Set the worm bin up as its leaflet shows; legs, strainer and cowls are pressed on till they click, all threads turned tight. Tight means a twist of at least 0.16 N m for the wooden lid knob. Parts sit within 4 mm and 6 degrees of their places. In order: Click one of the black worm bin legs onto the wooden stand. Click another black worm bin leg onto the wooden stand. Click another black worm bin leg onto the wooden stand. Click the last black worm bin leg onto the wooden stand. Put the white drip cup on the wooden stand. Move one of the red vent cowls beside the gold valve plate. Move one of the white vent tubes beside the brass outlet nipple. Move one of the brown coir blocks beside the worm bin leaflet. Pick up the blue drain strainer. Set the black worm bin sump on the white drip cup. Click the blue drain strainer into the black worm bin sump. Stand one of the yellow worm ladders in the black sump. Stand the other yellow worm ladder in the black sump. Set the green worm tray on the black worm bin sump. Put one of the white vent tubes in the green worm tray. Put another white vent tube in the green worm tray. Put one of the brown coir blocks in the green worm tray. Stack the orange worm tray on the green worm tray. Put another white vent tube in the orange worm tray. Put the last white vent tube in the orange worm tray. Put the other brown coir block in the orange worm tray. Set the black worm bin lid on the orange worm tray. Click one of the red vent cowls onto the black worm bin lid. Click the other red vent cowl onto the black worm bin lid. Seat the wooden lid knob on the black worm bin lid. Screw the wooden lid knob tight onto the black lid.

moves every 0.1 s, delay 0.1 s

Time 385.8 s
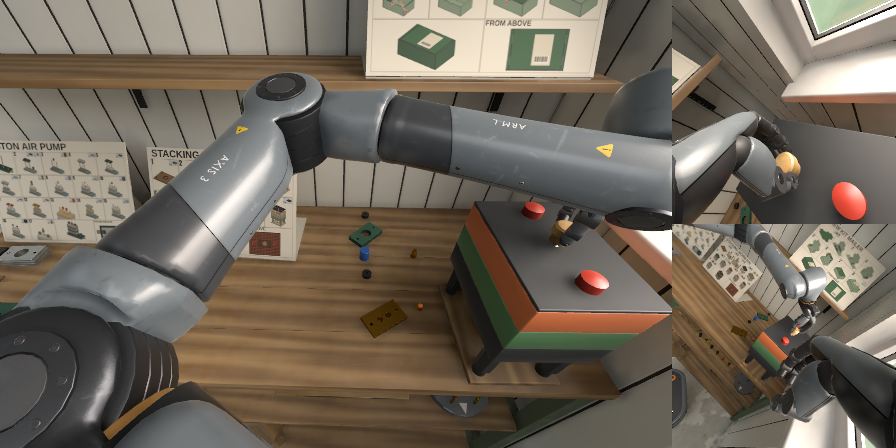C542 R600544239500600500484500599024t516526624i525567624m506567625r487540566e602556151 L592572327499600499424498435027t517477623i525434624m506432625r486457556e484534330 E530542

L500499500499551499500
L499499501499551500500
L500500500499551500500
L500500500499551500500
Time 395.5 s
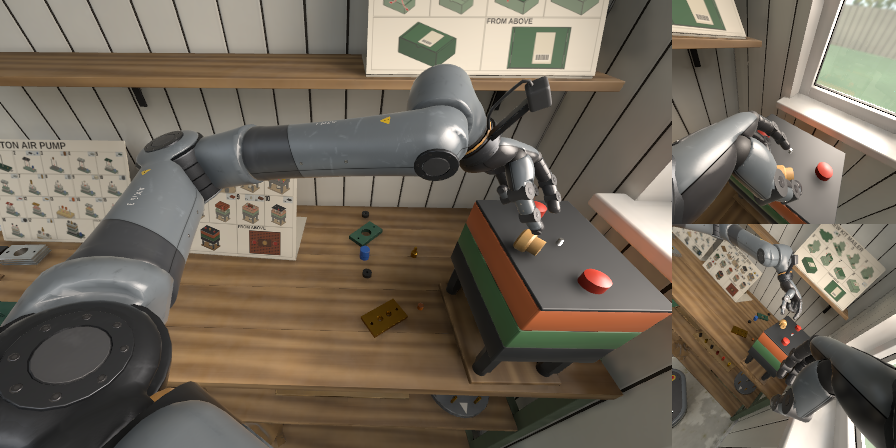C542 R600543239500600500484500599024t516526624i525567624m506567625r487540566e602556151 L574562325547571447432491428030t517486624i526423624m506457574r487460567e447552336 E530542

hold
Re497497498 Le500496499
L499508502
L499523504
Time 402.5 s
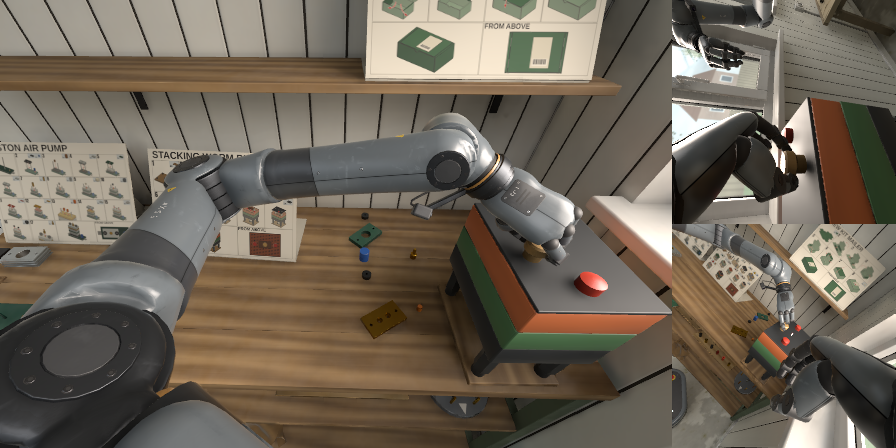C541 R600545239500600500484500599024t516526624i525567624m506567625r487540566e602557151 L579575322564573523451516586017t516478623i525433625m506455564r486457557e452560336 E530542

Lt501498500i500502500
Lt500501500i500499500
Lt500501500i500499500
Lt500501500i500499500
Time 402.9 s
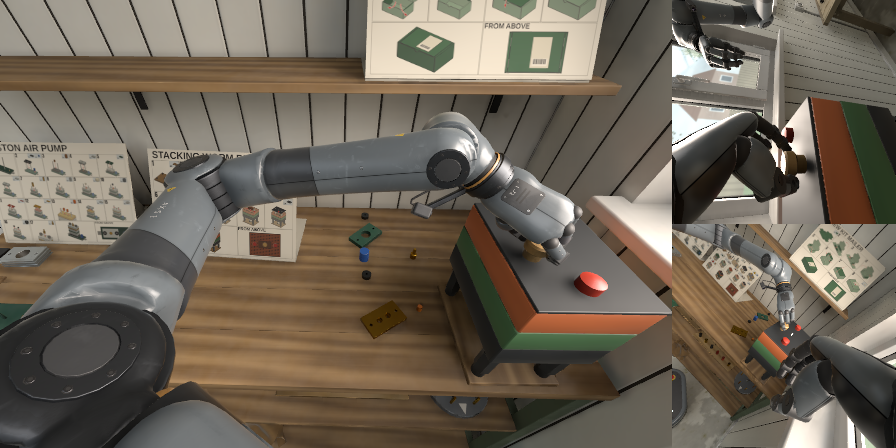C542 R600545239500600500484500599024t516526624i525567624m506567625r487540566e602557151 L579575322564573523451516586020t516480624i525431626m506455564r486457557e452560336 E530542

L500498499t500502500i500498500
L500490499t501506499i501492499m500501504r500501503
L500480500t501508499i501489499m500500506r500502506
L500471500t501505500i501492500m500500506r500502507
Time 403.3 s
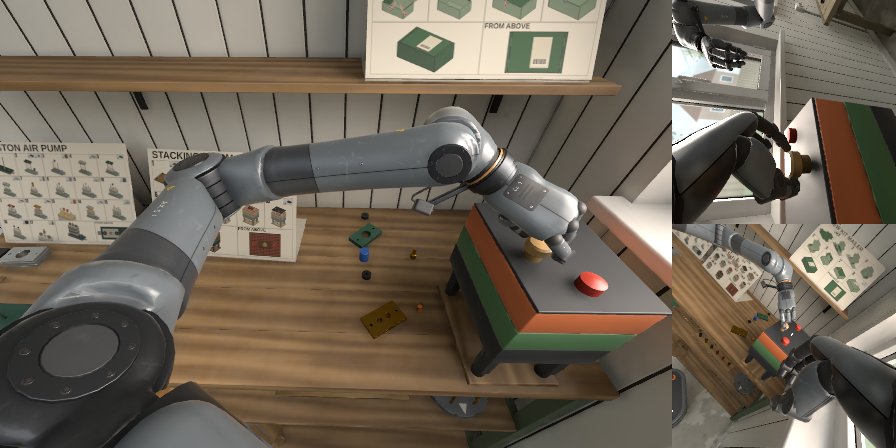C542 R600545239500600500484500599024t516526624i525567624m506567625r487540566e602557151 L579571322564573523451516586029t516485623i526424625m506456567r487458560e453559336 E530542

L500466500i500497500m500500506r500501506
L500470500m500500505r500501504
L500478500t500499500
L500489500m500500502
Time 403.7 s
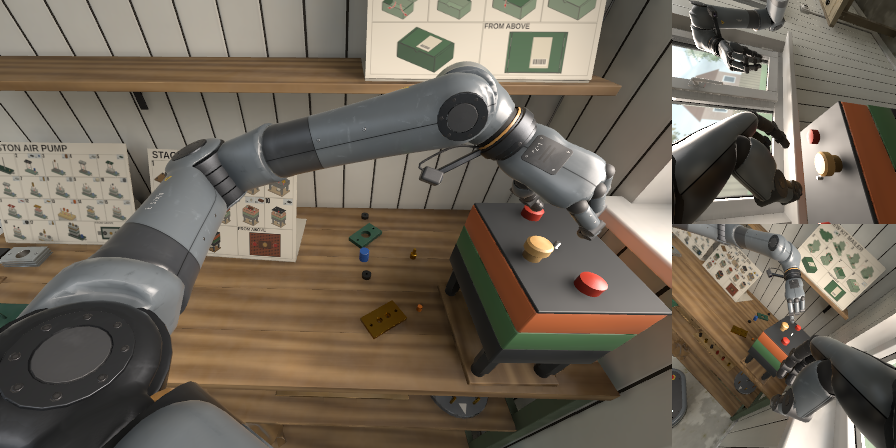C541 R600545239500600500484500599024t516526624i525567624m506567625r487540566e602557151 L579558322564573523451516586032t517487623i526421625m506456574r487460566e455554336 E530542

L500496500
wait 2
Lt500500501i500499501m500500501
Lt500506501i501492501m500499511
Lt500515501i502483501m500489532
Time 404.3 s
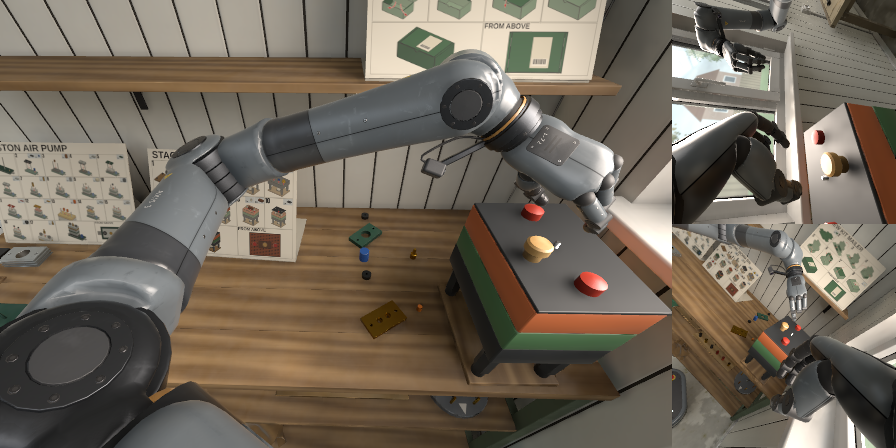C542 R600545239500600500484500599024t516526624i525567624m506567625r487540566e602557151 L579557322564573523451516586034t517488624i527418626m506456578r487460566e455553336 E530542

Lt500521499i502480499m500461545
Lt500519497i502483497m500441535
Li501490497m500457516
Lm500476501
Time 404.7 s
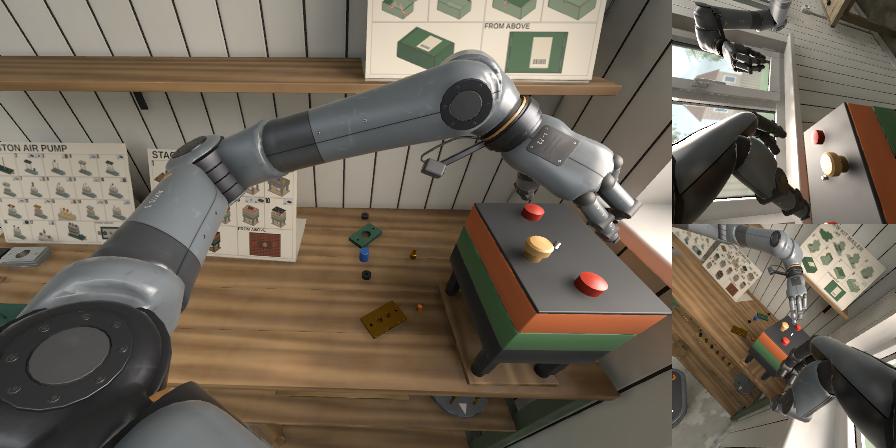C542 R600545239500600500484500599024t516526624i525567624m506567625r487540566e602557151 L579557322564573523451516586094t517511622i529396624m506404625r487460566e455553336 E530542

Lm500489499
hold
Lt500498501i500501501m500501500
L501499502499499504500t500487502i499511501m500510500
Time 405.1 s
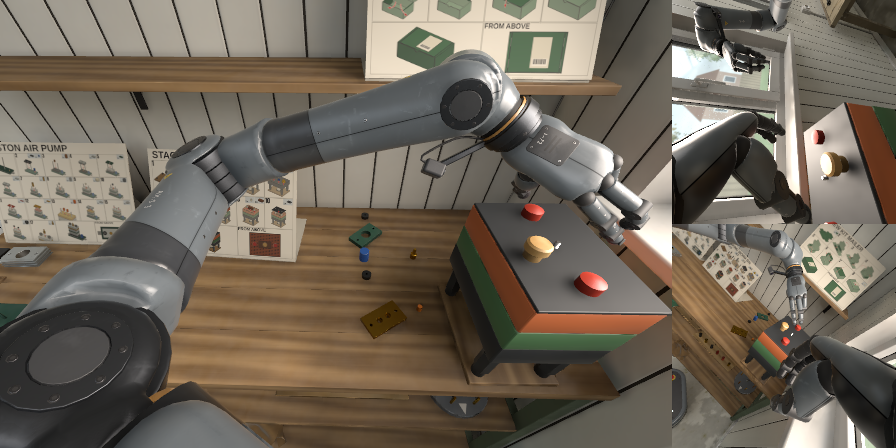C542 R600545239500600500484500599024t516526624i525567624m506567625r487540566e602557151 L579557322564573523451516586096t517512622i529394623m506394624r487460566e455553336 E530542

L504499506496498509500t500482502i498517502m500513501
L506499508493497515500t500485501i499513500m500513500
L507499508491497521500t500489500i499511500m500512500e529478498
L505499505490497524500t500495500i500504500m500511500e533475496
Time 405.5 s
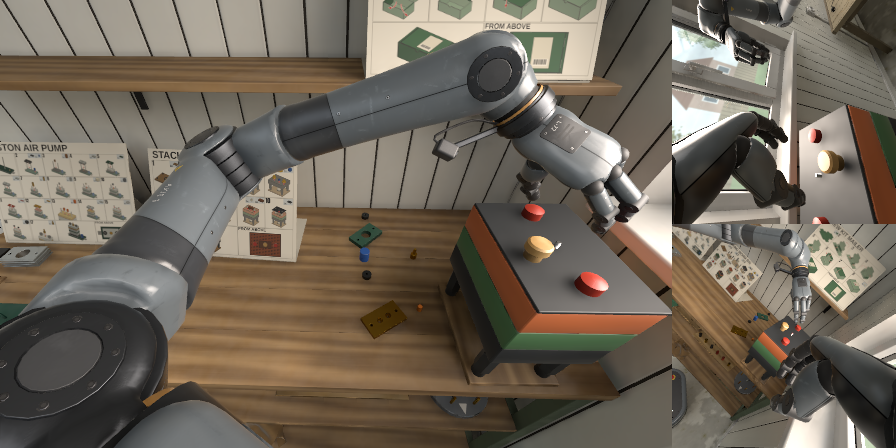C542 R600545239500600500484500599024t516526624i525567624m506567625r487540566e602557151 L581557325546587517445513583066t517494624i527412625m506411625r487460566e465547336 E530542

L502499501490498525500t500495500i500505500m500505500
L499500497491499524500i500501500m500499500
L497503495492500522500t501490499i500504500m500502499r500500499
L497506495494500517500t500499500m500502500r500500501
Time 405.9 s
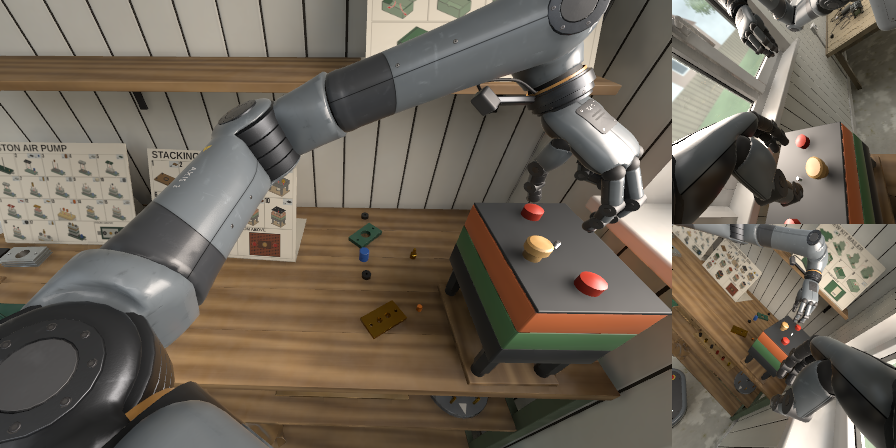C541 R600545239500600500484500599024t516526624i525567624m506567625r487540566e602557151 L579558324513599504441504581055t517487624i527416625m506415624r487460566e479539333 E530542

L497509496496500513500t500494500i500505500m500505500r500499500
L498507497498500508500t500504500i500501500m500501500r500500501
Lt500503500
Lm500499500
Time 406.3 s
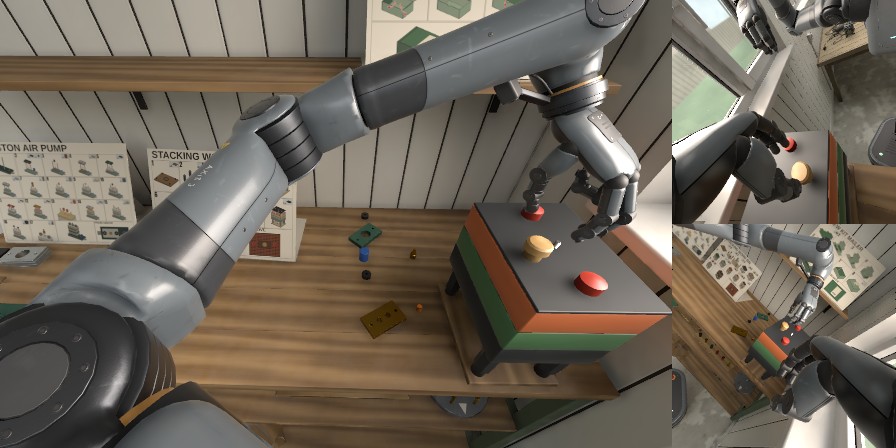C542 R600545239500600500484500599024t516526624i525567624m506567625r487540566e602557151 L578561322500600500441500581051t517487624i527419625m506419624r487460567e483539331 E530542

L499500500500500500500i500499500
hold
L501510500
L503524500499501500500
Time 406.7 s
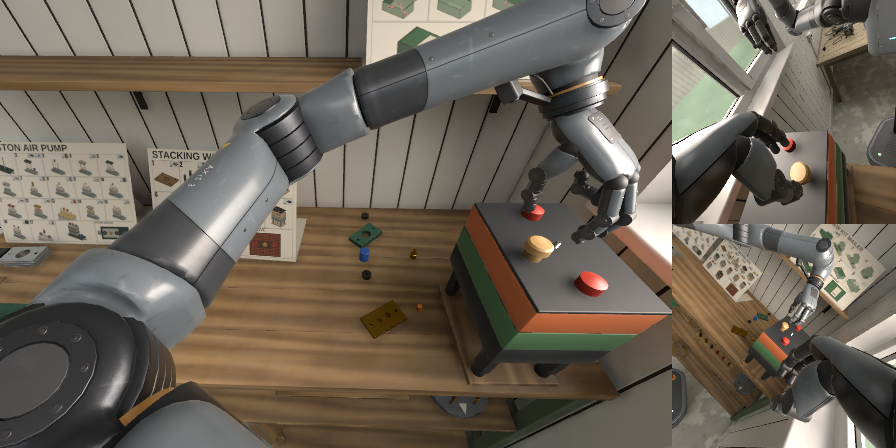C541 R600545239500600500484500599024t516526624i525567624m506567625r487540566e602557151 L578563322500600500441500581053t517488624i527418625m506418624r487460567e483539332 E530542

L503530500
L501527500e495510502
L500518500
L499511500
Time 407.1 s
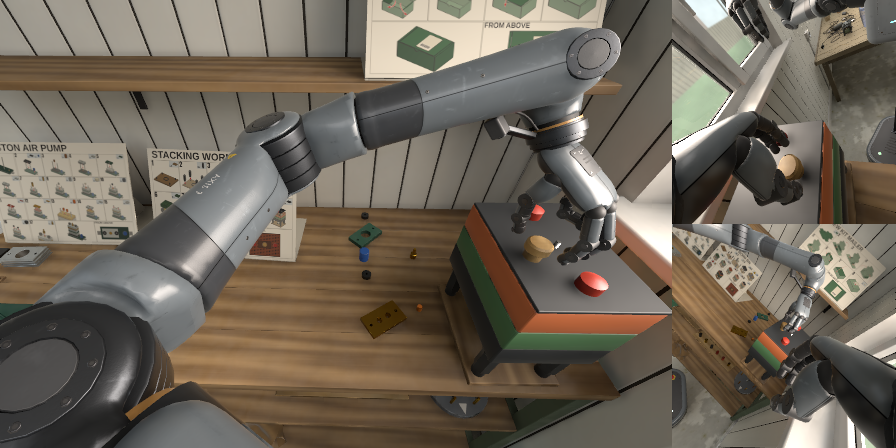C542 R600545239500600500484500599024t516526624i525567624m506567625r487540566e602557151 L579574322500600499442500581053t517488624i527418625m506418624r487460567e483544332 E530542

L500506499
hold
hold
hold
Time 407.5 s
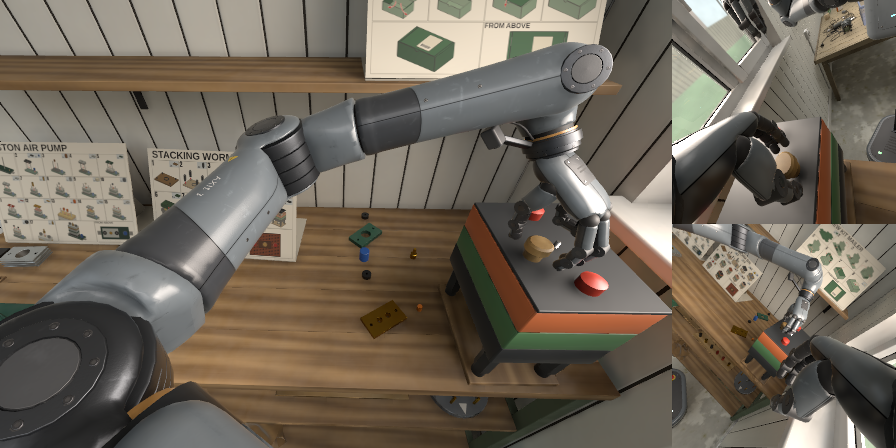C542 R600545239500600500484500599024t516526624i525567624m506567625r487540566e602557151 L579575322500600500442500581053t517488624i527418625m506418624r487460567e483545332 E530542

Lt500499500i500501500
Lt500495500i500505500m500505500
hold
Lt500495500i500505500m500505500
Lt500496500i500505500m500505500
Lt500496500i500505500m500505500
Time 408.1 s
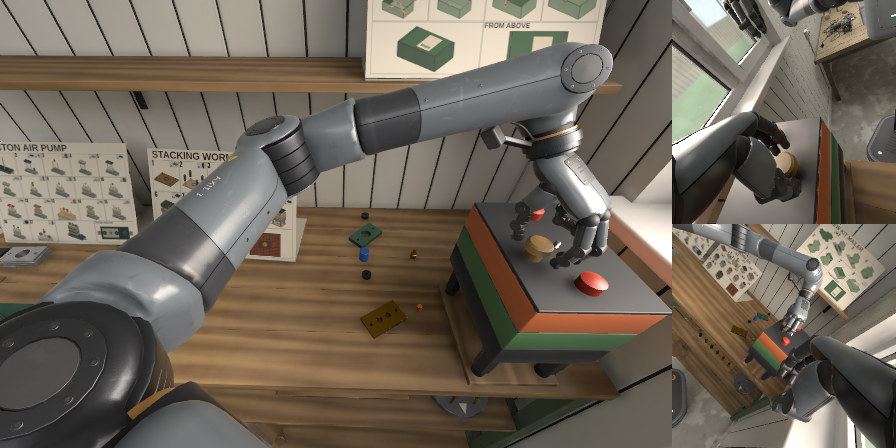C542 R600545239500600500484500599024t516526624i525567624m506567625r487540566e602557151 L579575322500600500442500581043t517483624i526424625m506424624r487460567e483545332 E530542

Lt500496500i499505500m500505500
Lt500496500i500505500m500505500
Lt500496500i499505500m500505500
Lt500496500i499505500m500505500
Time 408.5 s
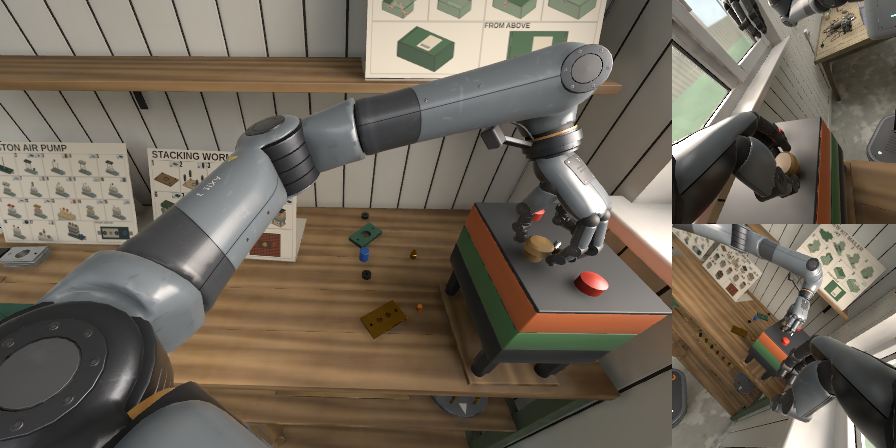C542 R600545239500600500484500599024t516526624i525567624m506567625r487540566e602557151 L579575322500600500442500581032t517479624i526430625m506430624r487460567e483545332 E530542

Lt500499500i500501500m500501500
Lt501487497i500506498m500505498r500500498
Lt502475493i499511497m500510496r500500497
Lt503468489i499515495m500514494r500500497
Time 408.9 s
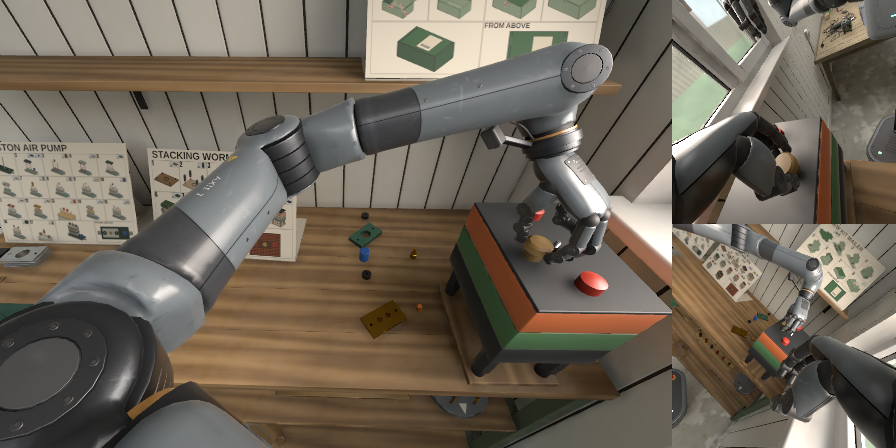C542 R600545239500600500484500599024t516526624i525567624m506567625r487540566e602557151 L579575322500600500442500581028t517477623i525432625m506432624r487460565e483545332 E530542

Lt503470490r500500497
Lt503470490i499517495m500516494r500500497
Lr500500497
Li499516495r500500497
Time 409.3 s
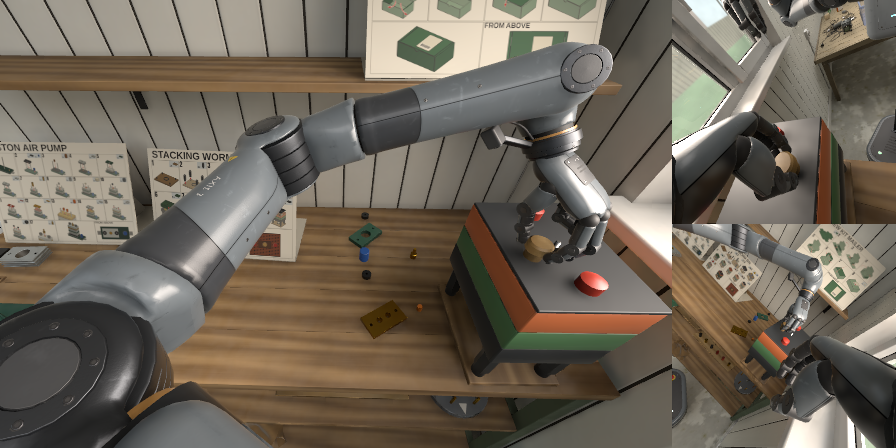C542 R600545239500600500484500599024t516526624i525567624m506567625r487540566e602557151 L579575322500600500442500581027t516476623i525433624m506432624r487460561e483545332 E530542

hold
Lt504469489m500515494r500499497
L500491500500498500500
L500479501500494500500
L501476501500487500500r500499499
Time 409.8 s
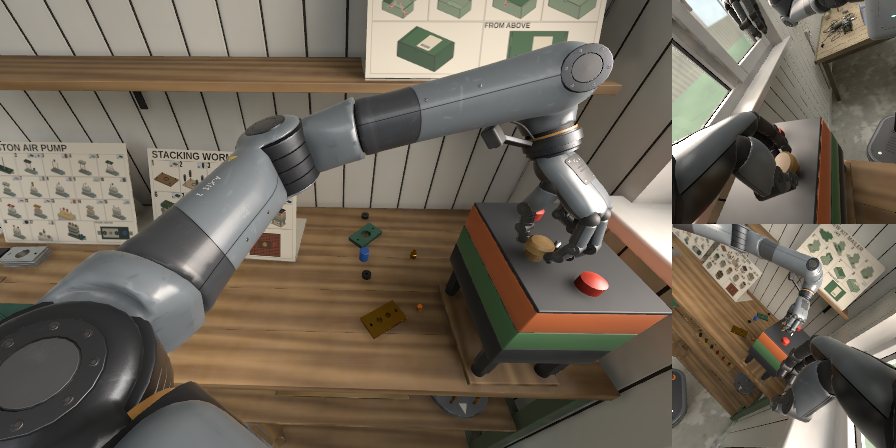C542 R600545239500600500484500599024t516526624i525567624m506567625r487540566e602557151 L579573322500600499440500580027t516476623i525433624m506432624r487459558e482543332 E530542

L503482501500479500500
L504489501500474499500
L504495502501473499500e480488503
L503498502500474500500
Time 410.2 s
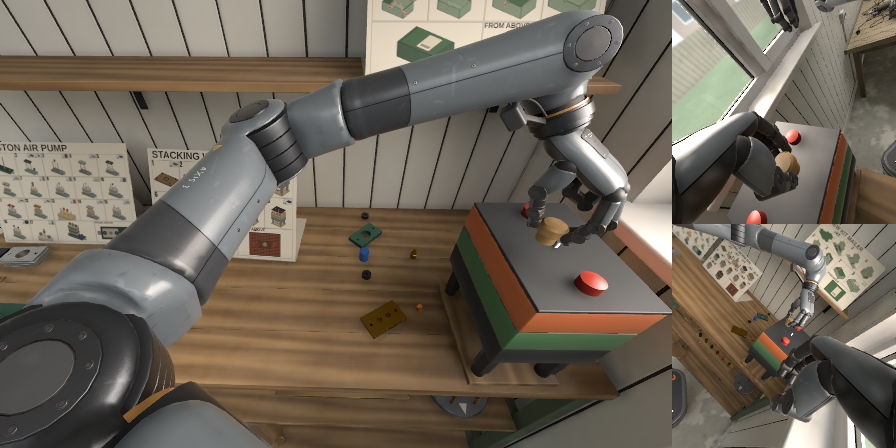C541 R600545239500600500484500599024t516526624i525567624m506567625r487540566e602557151 L581566322500600499418500557027t516476623i525433624m506432624r487458557e476538334 E530542

L503499501500475500500
L504499501500476500500
L504499501500477499500
L503499502501478499500
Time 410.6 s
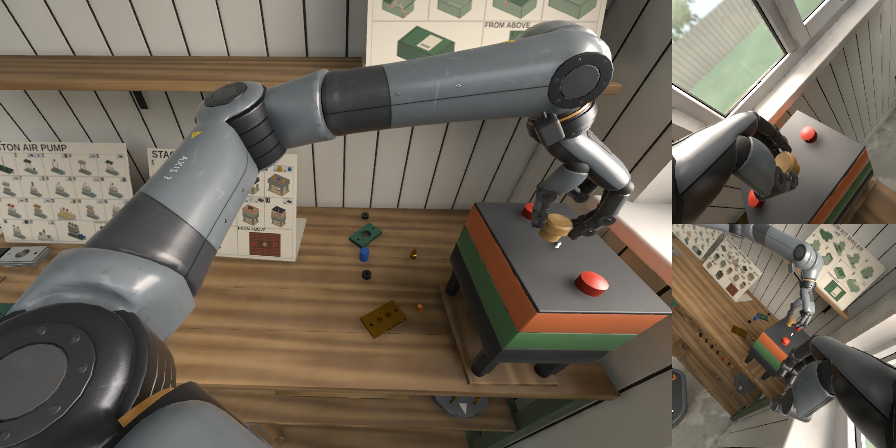C542 R600545239500600500484500599024t516526624i525567624m506567625r487540566e602557151 L582565323500600499403500523027t516476623i525433624m506432624r487458557e471534334 E530542

L503499502501478500500
L503499501500478500500
L503499501500478500500
L503499502500477500500e502489497
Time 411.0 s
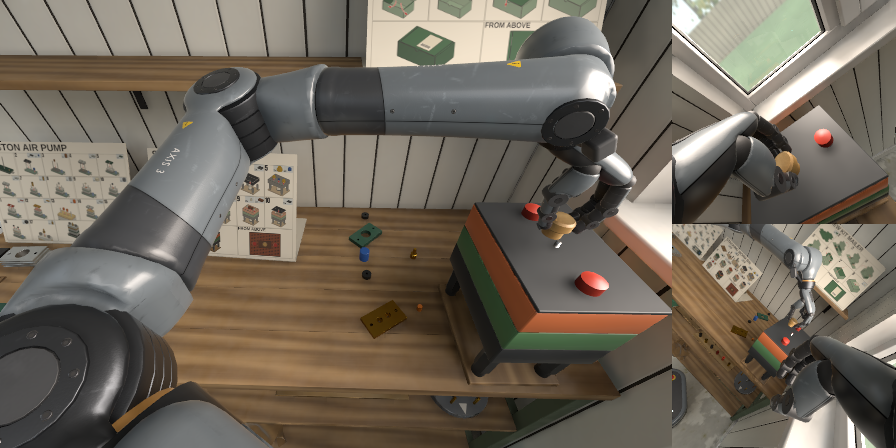C542 R600545239500600500484500599024t516526624i525567624m506567625r487540566e602557151 L584565324500600500401500490027t516476623i525433624m506432624r487458557e471530333 E530542

L503499501500476500500
L504499501501476500500
L504499502501475500500t505470489r500499499
L504500502500473500500
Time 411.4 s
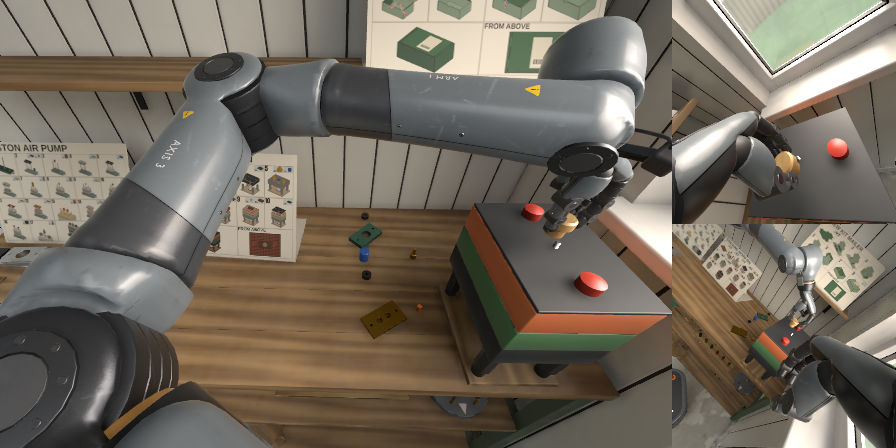C542 R600545239500600500484500599024t516526624i525567624m506567625r487540566e602557151 L585565325500600500410500456027t516476623i525433624m506432624r487458557e475527331 E530542

L504499502500471500500e518488491
L505499501501470500500e521487489
L505499502501469500500e524490488
L505499502501468500500e526491486
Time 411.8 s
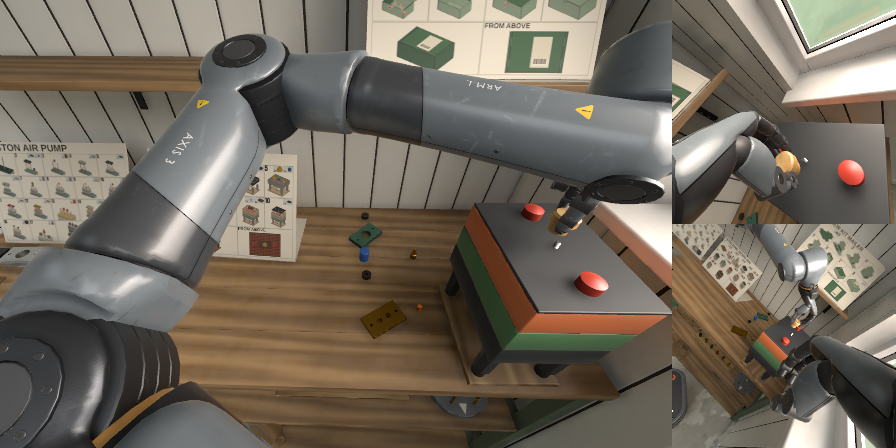C542 R600545239500600500484500599024t516526624i525567624m506567625r487540566e602557151 L587565325500600500438500422027t517476623i525433625m506432624r486457556e484522327 E530542

L505499502501468500500
L505499502500469500500
L504499502500469500500
L504500502501468500500
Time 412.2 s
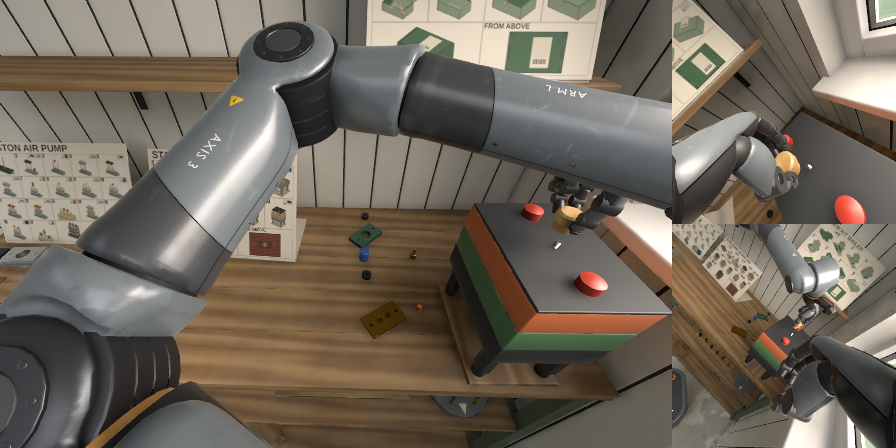C542 R600545239500600500484500599024t516526624i525567624m506567625r487540566e602557151 L589564327500600500487500401027t517476623i525433625m506432624r486457556e496520320 E530542

L505500501501468500500e530493474
L505501501501470500500e528487469
L504502501501473500500e525489469
L502507502500478500500e521494474
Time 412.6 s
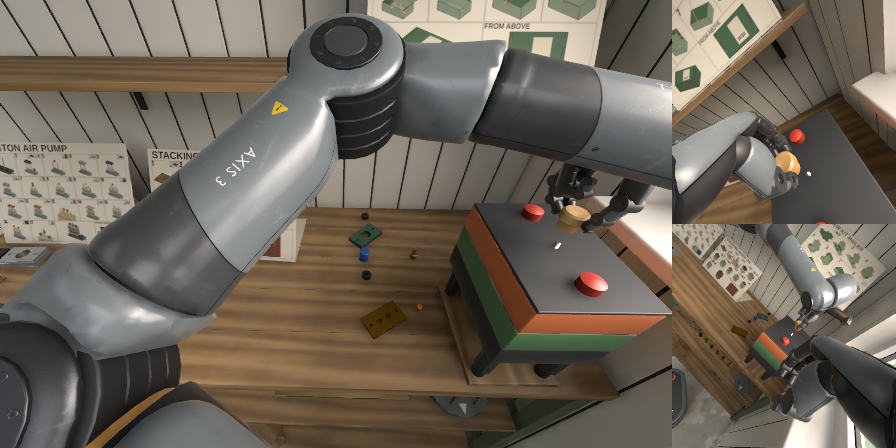C542 R600545239500600500484500599024t516526624i525567624m506567625r487540566e602557151 L591565327500600500527500404027t517476623i525433625m506432624r486457556e508517308 E530542

L502512502500483500500e517502481
L501512502501490500500
hold
hold
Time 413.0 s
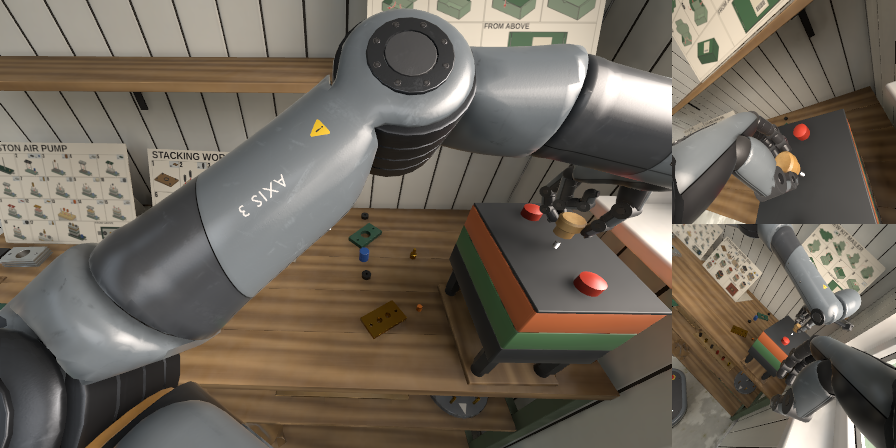C542 R600545239500600500484500599024t516526624i525567624m506567625r487540566e602557151 L592569328500600501547501412027t517476623i525433625m506432624r486457556e513518303 E530542

hold
L500500499
L501503499499500500500
L501506499499500499500
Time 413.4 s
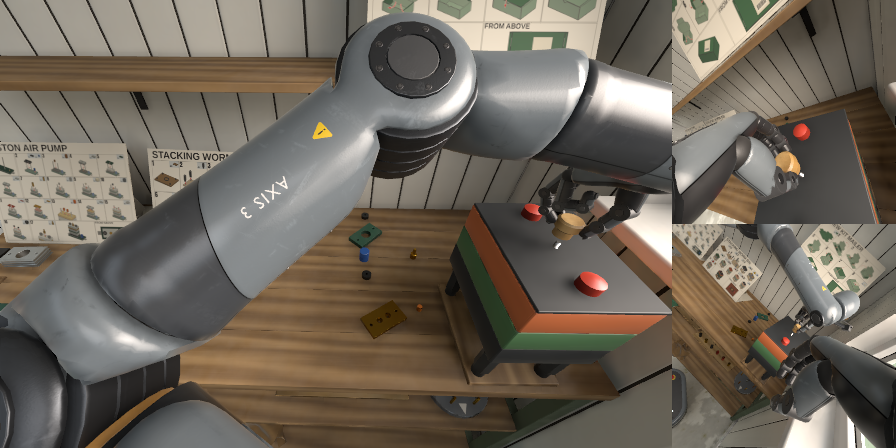C541 R600545239500600500484500599024t516526624i525567624m506567625r487540566e602557151 L592570328500600500547500412027t517476623i525433625m506432624r486457556e513518303 E530542

L501507499
L500505499
hold
hold
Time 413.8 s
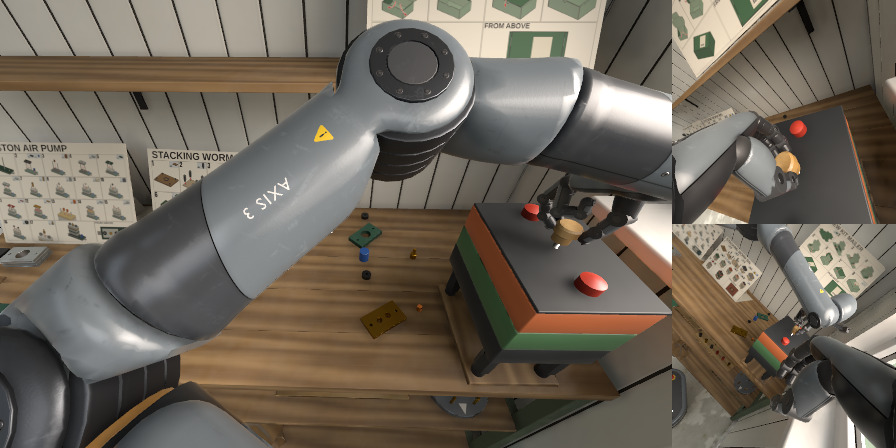C542 R600545239500600500484500599024t516526624i525567624m506567625r487540566e602557151 L592572327501600500547500412027t517476623i525433625m506432624r486457556e513519303 E530542

L500500500
hold
L500500500499500500500
L500501500
L500502501
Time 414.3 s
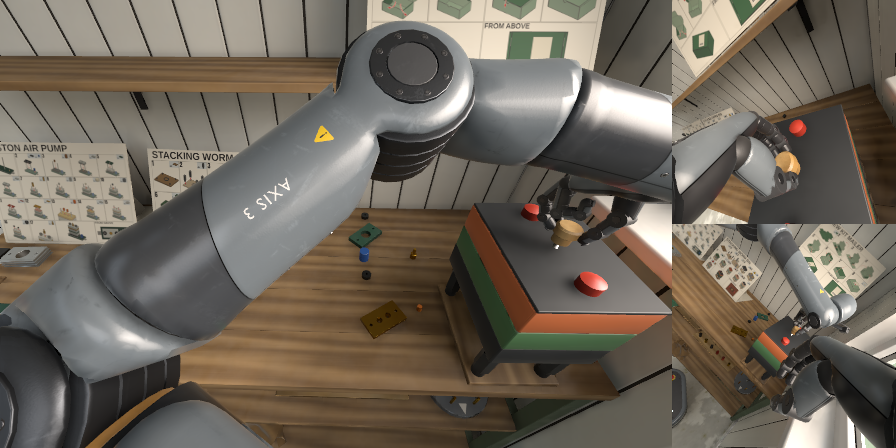C542 R600545239500600500484500599024t516526624i525567624m506567625r487540566e602557151 L592572327501600499547499412027t517476623i525433625m506432624r486457556e513519303 E530542

L500504501
L500505500
L500505500
L500505500
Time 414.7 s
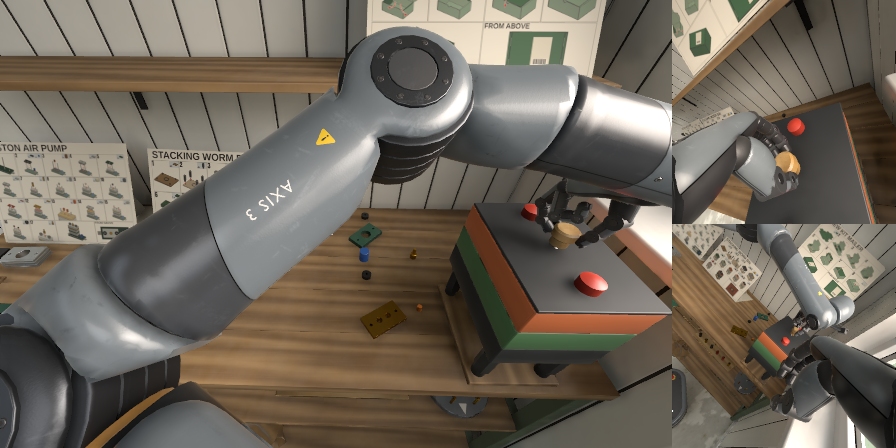C542 R600545239500600500484500599024t516526624i525567624m506567625r487540566e602557151 L593574327501600499547499412027t517476623i525433625m506432624r486457556e513520304 E530542

L499505500
L500504500
L500500500
Lt503470490
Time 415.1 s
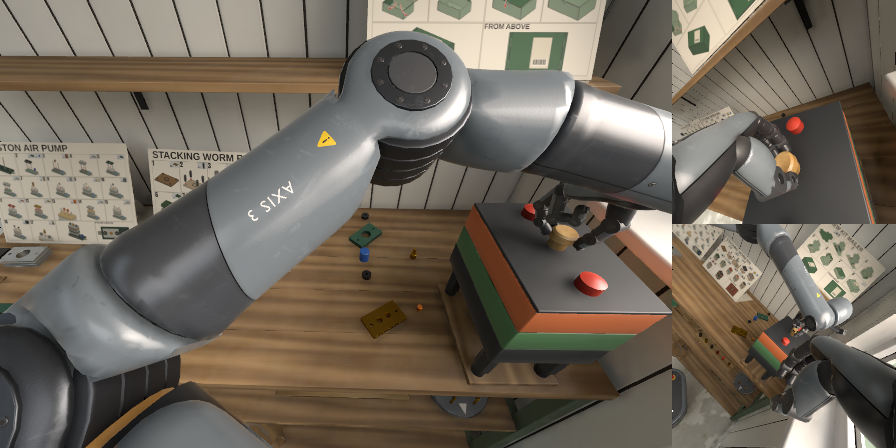C541 R600545239500600500484500599024t516526624i525567624m506567625r487540566e602557151 L593575327501600499547499412027t517476623i525433625m506432624r486457556e513521304 E530542

hold
hold
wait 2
L500500500499514500500
L500500500499530500500
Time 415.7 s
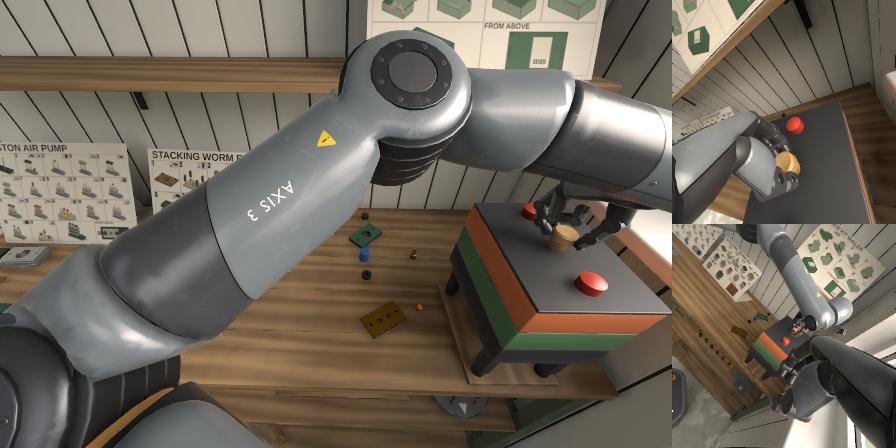C541 R600545239500600500484500599024t516526624i525567624m506567625r487540566e602557151 L592575327500600499540499408027t517476623i525433624m506432624r486457556e511520306 E530542

L500501500499542500500
L500501500499549500500e461489528
L500501500499552500500
L500501500499553500500
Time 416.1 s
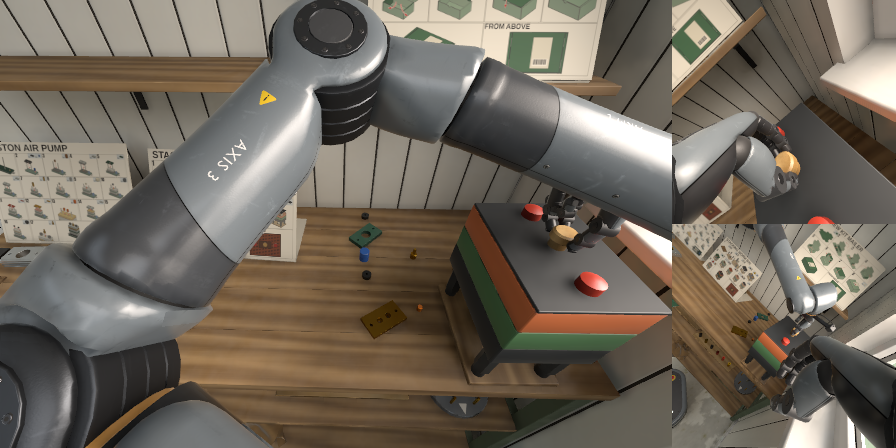C541 R600545239500600500484500599024t516526624i525567624m506567625r487540566e602557151 L593575327499600499462499407027t517476623i525433624m506432624r486457556e496516318 E530542

L500501500499554500500e460507525
L499501500499553500500
L500502500499552500500
L500502500498551500500
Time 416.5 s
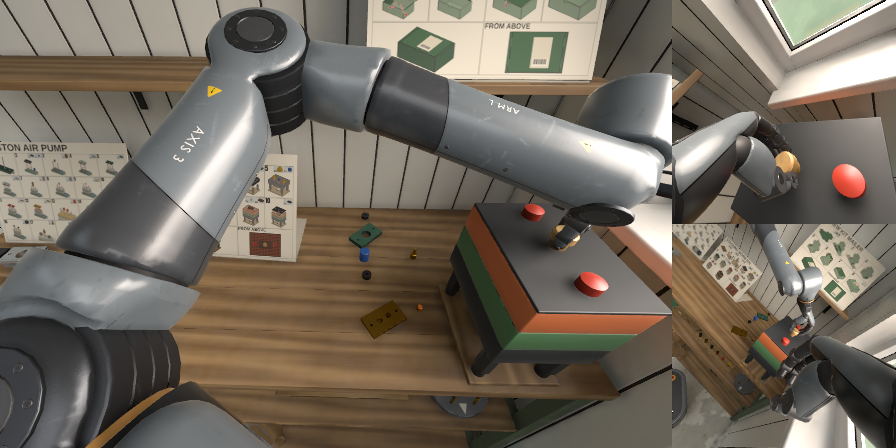C542 R600545239500600500484500599024t516526624i525567624m506567625r487540566e602557151 L593574327499600500412499453027t517476623i525433624m506432624r486457556e481520327 E530542

L500501500498549500500
L500501500499547500500
L500501500499547500500
L501501500499548501500
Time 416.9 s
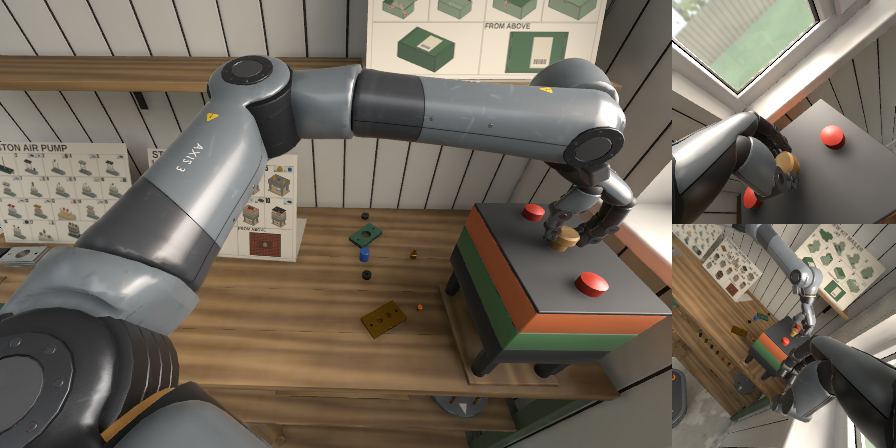C542 R600545239500600500484500599024t516526624i525567624m506567625r487540566e602557151 L592575327499600501403499523027t517476623i525433624m506432624r486457556e481531331 E530542

L501501500499549501500
L501500500498552501500
L501500500499549501500
L501500499499542501500
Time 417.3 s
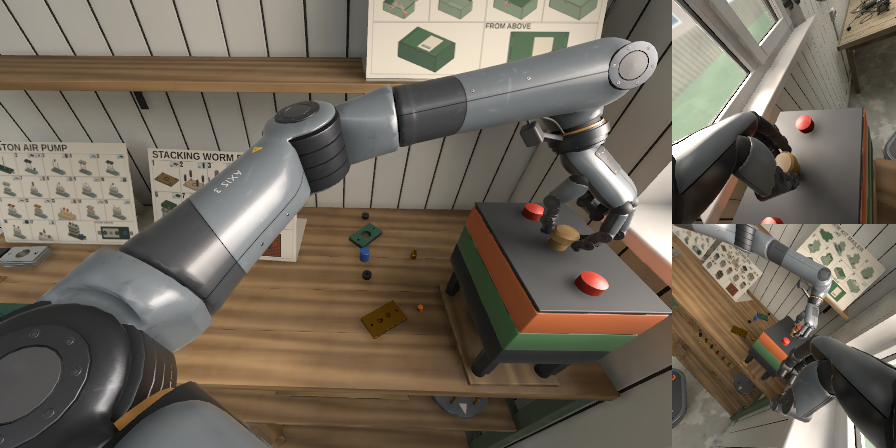C542 R600545239500600500484500599024t516526624i525567624m506567625r487540566e602557151 L592575327500600501443499582027t518476623i525433624m506433624r486457556e498540324 E530542

L500500498499531501500
L500500498499516501500
L500500498
hold
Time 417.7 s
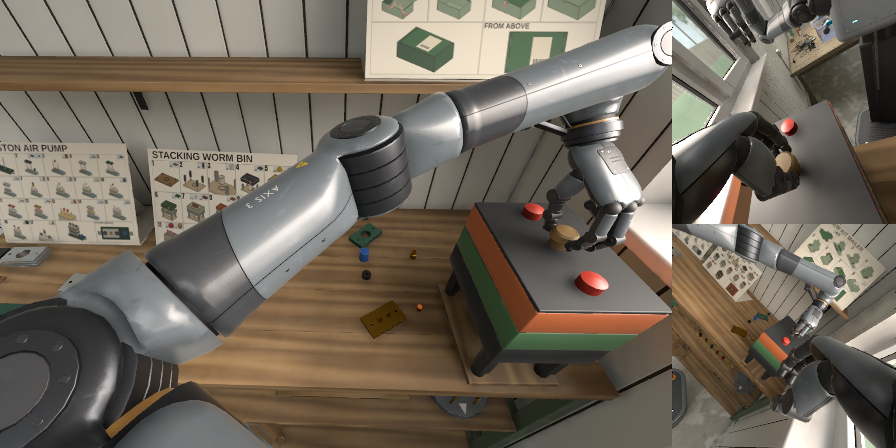C541 R600545239500600500484500599024t516526624i525567624m506567625r487540566e602557151 L592575327500600500469500595027t518476623i525433624m506433624r486457556e510538315 E530542

hold
hold
hold
L501500498t501469489
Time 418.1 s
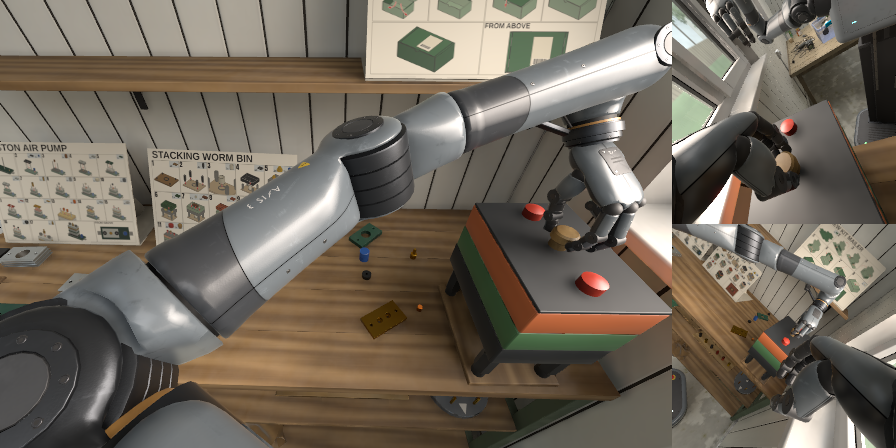C542 R600545239500600500484500599024t516526624i525567624m506567625r487540566e602557151 L592575327499600500469500595027t518476623i525433624m506433624r486457556e510538315 E530542

L501500498
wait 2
Lt501474492i499513496m500512495
L501499499t500489498i500506499m500505499
Lt500501500i500499500m500499500
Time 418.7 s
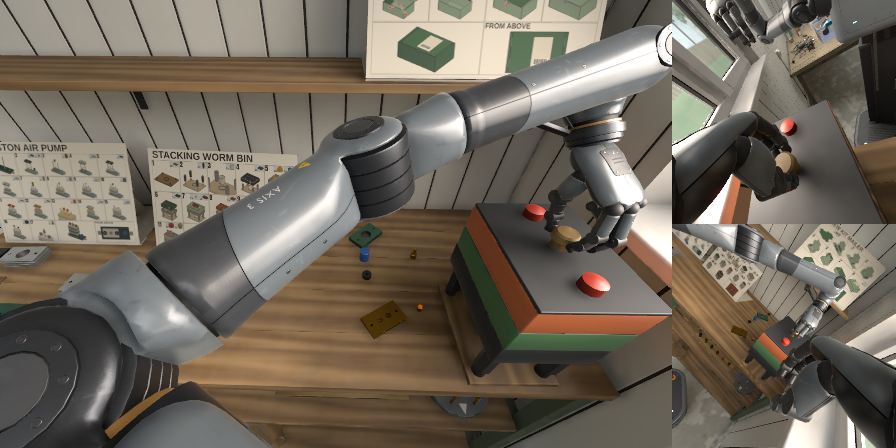C542 R600545239500600500484500599024t516526624i525567624m506567625r487540566e602557151 L592575327499600500469500595028t517477624i525433624m506433624r486457556e510538315 E530542

L501499499501498500500i500499500e496496503
L501499499501485500500t500501500i500498500m500498500e477496520
L500500500500471500500t500501500i500498500m500497500
L498501500500459500500t500502499i500496500m500495500r500500501e449495533
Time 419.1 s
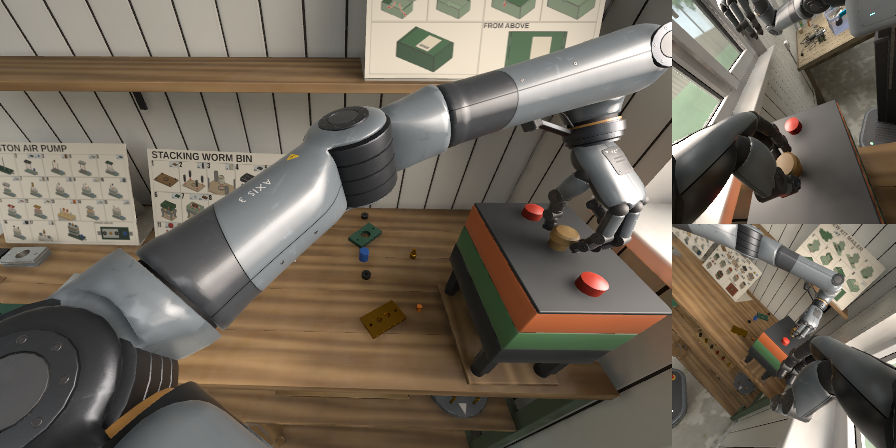C541 R600545239500600500484500599024t516526624i525567624m506567625r487540566e601557151 L592575327499600501449498586034t517481624i526431625m506430624r486457556e501537322 E530542

L498500499500452499500t500504499i501494500m500494500r500501505
L499500499500450499500t500503500
L500500499500450499500t500501500i500496500r500501505
L501500499500451499500t500499500r500501505e474467499
